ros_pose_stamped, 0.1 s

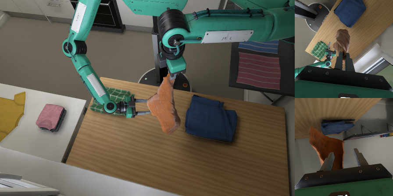R 514 24 1007, -35 87 -34, -93 -38 0, 60. L 539 162 1420, 0 1 -100, 86 50 1, 8. Base. Camera 896 216 1984, -40 -19 -90, -24 97 -9
right_pose: {position: {x: 0.5144, y: 0.0240, z: 1.0071}, orientation: {x: -0.681, y: 0.457, z: 0.475, w: 0.320}}
right_gripper: {position: 0.0603}
left_pose: {position: {x: 0.5387, y: 0.1624, z: 1.4205}, orientation: {x: -0.498, y: -0.867, z: -0.006, w: 0.001}}
left_gripper: {position: 0.0081}
base: {forward: 0.0000, left: 0.0000, turn_left: 0.000}

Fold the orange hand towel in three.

right_pose: {position: {x: 0.5102, y: 0.0321, z: 1.0051}, orientation: {x: -0.681, y: 0.457, z: 0.474, w: 0.321}}
left_pose: {position: {x: 0.5386, y: 0.1625, z: 1.4207}, orientation: {x: -0.499, y: -0.867, z: -0.007, w: 0.001}}
left_gripper: {position: 0.0088}
base: {forward: 0.0001, left: 0.0000, turn_left: 0.000}
